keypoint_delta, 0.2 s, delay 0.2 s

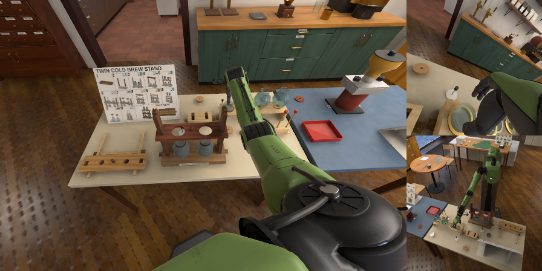R 143 550 679, 0 100 0, 30 0 95, 57, tips 15 15 125, 23 86 126, 6 87 125, -10 40 65. Base. Head -25 52. Camera 685, 0 79 61, 100 0 0

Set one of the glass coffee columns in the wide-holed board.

R500507499496500484506499516t500487499i501505499m500504500r500500501 B500500500
